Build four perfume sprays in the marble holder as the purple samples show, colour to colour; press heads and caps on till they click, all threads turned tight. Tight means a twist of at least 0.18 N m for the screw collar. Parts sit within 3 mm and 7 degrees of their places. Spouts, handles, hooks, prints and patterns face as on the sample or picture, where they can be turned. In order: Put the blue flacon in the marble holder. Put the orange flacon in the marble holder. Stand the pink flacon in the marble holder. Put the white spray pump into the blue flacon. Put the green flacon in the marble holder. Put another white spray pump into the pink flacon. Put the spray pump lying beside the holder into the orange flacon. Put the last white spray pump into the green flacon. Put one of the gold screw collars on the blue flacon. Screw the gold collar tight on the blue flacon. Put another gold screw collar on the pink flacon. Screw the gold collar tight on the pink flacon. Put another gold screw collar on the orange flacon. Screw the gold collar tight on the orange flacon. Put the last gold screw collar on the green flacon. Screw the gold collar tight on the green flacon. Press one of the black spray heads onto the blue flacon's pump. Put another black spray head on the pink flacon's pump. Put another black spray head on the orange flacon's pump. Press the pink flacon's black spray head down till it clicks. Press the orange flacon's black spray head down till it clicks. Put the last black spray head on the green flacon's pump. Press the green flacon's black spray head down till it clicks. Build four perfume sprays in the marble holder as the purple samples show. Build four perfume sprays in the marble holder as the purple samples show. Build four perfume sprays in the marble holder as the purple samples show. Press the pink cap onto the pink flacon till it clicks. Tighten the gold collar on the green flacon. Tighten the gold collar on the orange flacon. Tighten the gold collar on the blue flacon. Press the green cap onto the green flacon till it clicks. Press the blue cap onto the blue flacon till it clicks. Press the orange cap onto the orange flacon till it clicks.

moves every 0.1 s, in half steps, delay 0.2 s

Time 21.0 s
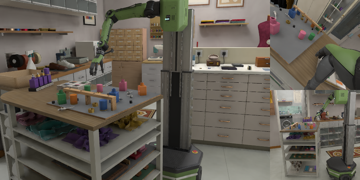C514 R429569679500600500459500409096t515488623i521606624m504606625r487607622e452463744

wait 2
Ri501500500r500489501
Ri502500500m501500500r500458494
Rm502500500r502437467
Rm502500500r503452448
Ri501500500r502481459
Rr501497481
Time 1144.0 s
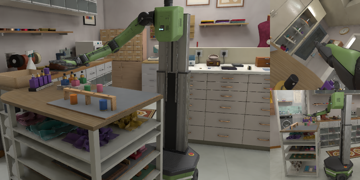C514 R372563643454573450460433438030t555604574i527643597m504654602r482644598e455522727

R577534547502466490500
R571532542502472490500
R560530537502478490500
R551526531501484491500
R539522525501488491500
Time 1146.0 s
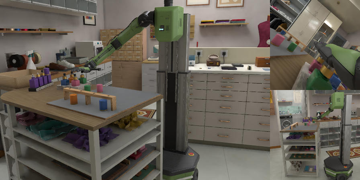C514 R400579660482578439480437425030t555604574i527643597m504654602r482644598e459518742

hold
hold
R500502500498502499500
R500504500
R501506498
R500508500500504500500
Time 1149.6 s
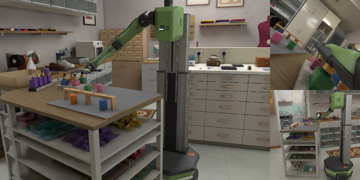C514 R399582660481578440477437426030t555604574i527643597m504654602r482644598e461520742

R502484501500492503500
R502480501500492503500
hold
hold
hold
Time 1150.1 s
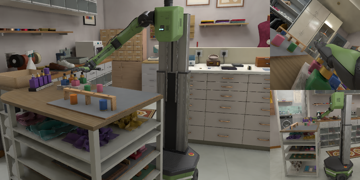C514 R400578660483577439482437425030t555604574i527643597m504654602r482644598e459517742

R500482500500494503500
R497462500500486503500
R497442500500478503500
R497430500500474503500
R498420499500470503500
R498416499500470503500
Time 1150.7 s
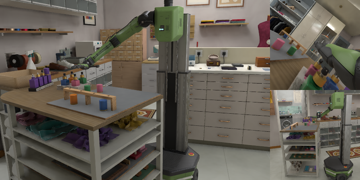C514 R399571660487577438489437423030t555604574i527643597m504654602r482644598e455511743

R500420500499470502500
R500424500496474502500
R502434501496476502500
R502444501497482500500
R502466501499488502500
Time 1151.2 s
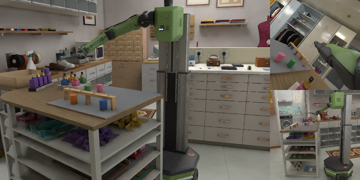C514 R399551660501577436510436424030t555604574i527643597m504654602r482644598e447496741

R500486500500496500500
hold
hold
hold
Rt511492504i498496505m500492508r500499501
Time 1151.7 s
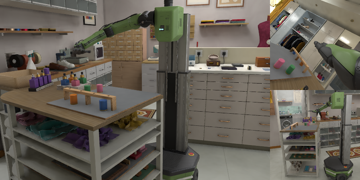C514 R400544660506576436517436426030t555604574i527643597m504654602r482644598e445491740

Rt523467520i494484515m499454524r501475517
Rt513438538i490472522m500409508r504430519
Rt478416544i491469520m502407467r507405484
Rt441417528m503445450r506429451
Rt451446510i498489505r504471454
Rt474473498m501498488
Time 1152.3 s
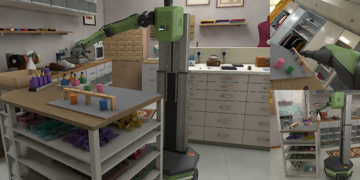C514 R400544660506576435517435426030t570543613i517616619m504560609r486569614e445491740

Rt490490497r500500493
Rt492496499
B500500507
B500500519
R502500497 B500500534
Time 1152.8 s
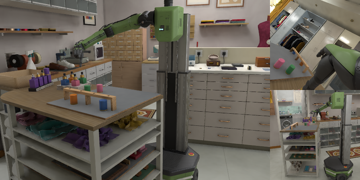C514 R400544660506576435517435426072t518488623i515605624m506544575r490540566e445492740

B500500547
R503500495 B500500559
B500500568
B500500575
R501498498 B500500579
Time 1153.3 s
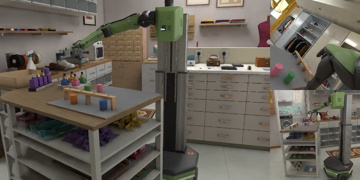C514 R406544640514576437526435428073t515487623i515605624m506544575r490540566e441492724

B500500580
B500500579
R503500500 B500500575
B500500568
B500500560
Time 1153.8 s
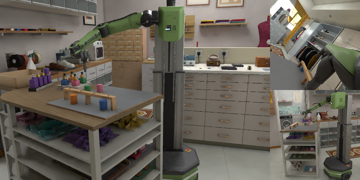C514 R429544598531576443545435438073t515487623i515605624m506544575r490540566e440491690

R499500502 B500500549
B500500536
R498500503 B500500521
B498500508
R495500504 B488500501
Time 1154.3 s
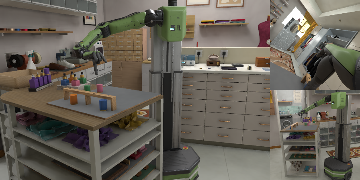C514 R452544573542576450556436448073t515487623i515605624m506544575r490540566e444491665

B472500499
B458500500
B453500500
B458500500
B473500500
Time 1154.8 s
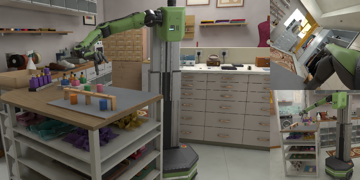C514 R452545580542576451557436449073t515487623i515605624m506544575r490540566e443492672

B490500496
B500500483
B502500463
B501500448
R495496514 B500500443
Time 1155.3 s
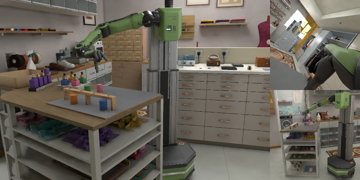C514 R448544595542576450556436448073t515487623i515605624m506544575r490540566e441492686

B500500452
R501500498 B500500469
hold
R507500490
hold
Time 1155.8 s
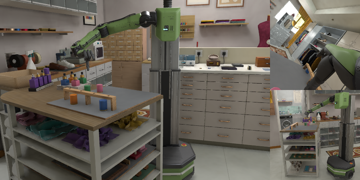C514 R428544616533576444547435440073t515487623i515605624m506544575r490540566e436492706

hold
hold
hold
hold
R484504509506502502500t500513502i500493502
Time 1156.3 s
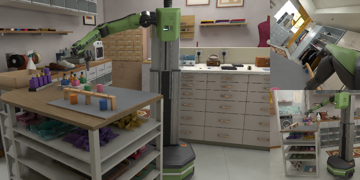C514 R429544615533576444547435440073t515487623i515605624m506544575r490540566e436492706

R463508521509506504500t500517502i500489502
R440512534515510506500t500514501i500488501
R427514544520514507500t500510500i500489500
R417512552523516509500t500510500i500490500
R417512559525516510500t500511500i500489500
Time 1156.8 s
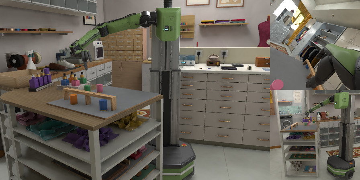C514 R422546619529580448546440434051t515503625i515594626m506544575r490540566e436490706

R418510565526516511500t500510500i500490500
R422512570528518509500t500509500i500489500
R425510572526518508500t500509500i500488500
R430512576526518508500t500508500i500494500
R436510582526518508500t500504500i500495500
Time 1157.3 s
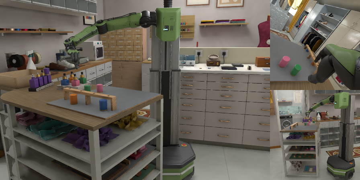C514 R401549635516592463539460417028t515518625i515577626m506544575r490540566e435484705

R440512585525520506500t500502499i500495499m500500499
R447514587525520506500i500498499
R454516587523518506500
R463516581521516505500i500501500
R470516574519516504500m500500501
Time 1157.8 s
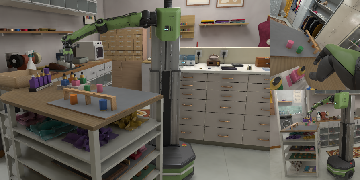C514 R384552657506598482526482405015t515525624i515567625m507544574r490540566e435483706

R476516562515514503500
R482516551512512504500
R487514540510510502500
R491510530508506503500
R496506517
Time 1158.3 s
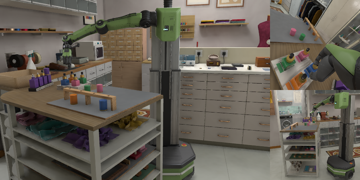C514 R376557675501600496513496401016t515525624i515568625m507544575r490540566e435484710

R498502506502502501500
hold
R501498498500500500500
R504500498
R510510500500494500500
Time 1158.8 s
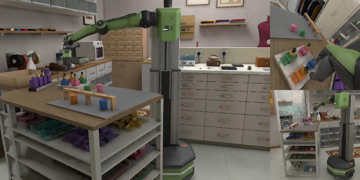C514 R375558679500600500510500400016t515525624i515568625m507544575r490540566e435485711

R516520501500492500500
R518528503
R513528502
R509526501500504500500
R504522501500508500500
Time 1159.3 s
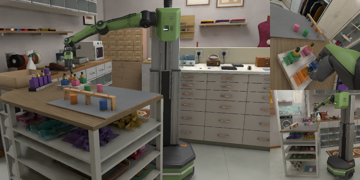C514 R378562679500600500514500401016t515525624i515568625m507544575r490540566e435485712

hold
R500504500
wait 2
Rt500503500i500497500
hold
Rt500503500i500496500
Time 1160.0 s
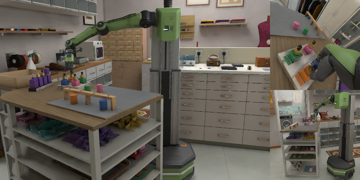C514 R378566680500600500510500401016t515526624i515568625m507544575r490540566e436486713

Rt500503500i500496500
Rt500503500i500496500
Rt500503500i500496500
Rt500503500i500496500
Rt500503500i501496500
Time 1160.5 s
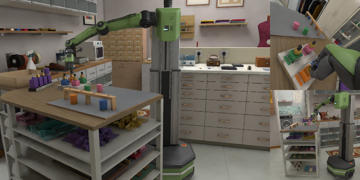C514 R378566680500600500510500401008t515531624i516562625m507544575r490540566e436486713

Rt500501500i500501500
Rt500503499i500496498m500500499
Rt500504499i500494498m500500497r500500497
Ri501494498
Rt500504499i501495499m500500497r500500497
Rm500500497r500500497
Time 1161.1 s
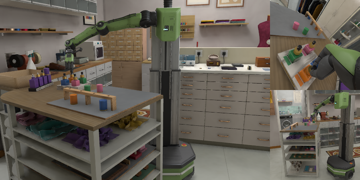C514 R378566679500600500510500401005t515532624i516559625m507544573r490540564e436486713

Rm500500497
Rm500500497r500501498
hold
hold
Rm500500498r500501499
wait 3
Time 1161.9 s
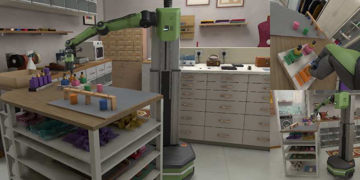C514 R378566680500600500510500401005t515532624i516559625m507544566r490542559e436486713

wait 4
Rt500502499i500498499m500500501r500500501
Rt500496500i500504500m500500502r500500502
Rt499495500i502505500m500500503r500500503
Rt494497500i506503500m500500503
Rt490502500i510498500m500500503r500499502
Rt488506500i510494500r500499502
Rt493507500i507493500
Rt499507500i501494500m500500501
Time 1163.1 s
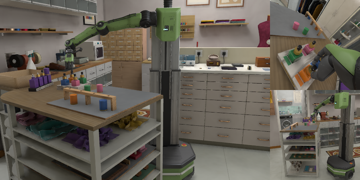C514 R378566680500600500510500401010t509529624i523563625m507544570r490542562e436486713

Rt504507500i496493499r500500501
Rt506507499i495492498m500500501
Rt506504500i497495499
Rm500500501r500500501
hold
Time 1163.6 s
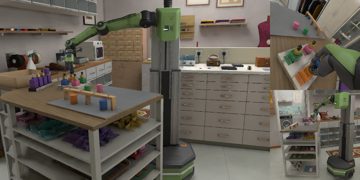C514 R378566680500600500510500401000t505538624i526554625m507544572r490541564e436486713

Rt505503499i497496498
hold
Ri497497498
hold
Rt506504500
Rm500500501
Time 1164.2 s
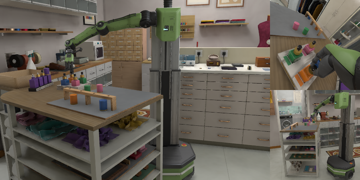C514 R378566679500600500510500401000t505537624i524555625m507544573r490541565e436486713

Rt500498500i501501500
Rt498496500i503504500
Rt498496500i504504500
Rt498498500i503502500
Rt498500500i503500500
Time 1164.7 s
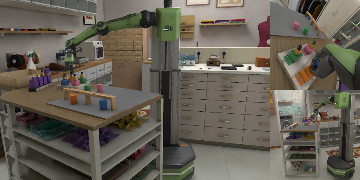C514 R378566680500600500510500401002t505534624i525558625m507544574r490541565e436486713

Rt497501500i502498500
Rt498502500
Rt501503500i499497500
Rt505506500i497495499
Rt507507499i495492498
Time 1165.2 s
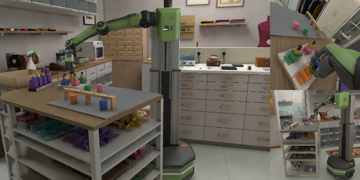C514 R378566680500600500510500401002t501534624i529558625m507544574r490541565e436486713

Rt507505500i496494499
Rt505503500i497496499
hold
hold
hold
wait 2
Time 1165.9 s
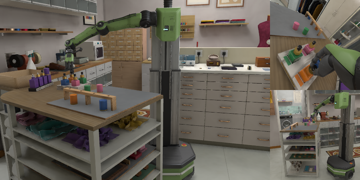C514 R378566680500600500510500401000t505537624i525554625m507544574r490541565e436486713

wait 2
Rt504505499i498495498
Rt501502499i500498499
Rt498498500i503502500
Rt497496500i504504500
Rt499495500i501505500
Rt504494500i496506500
Rt509494500i491506500
Rt511495500i490504500
Rt499501500i501500500
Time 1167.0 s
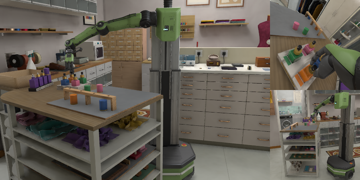C514 R378566680500600500510500401005t504532624i527560625m507544574r490541565e436486713

Rt501500500i497501500
Rt503500500i496502500m499499501r500499501
Rt505503500i494502500
Rt503505500i498497500
hold
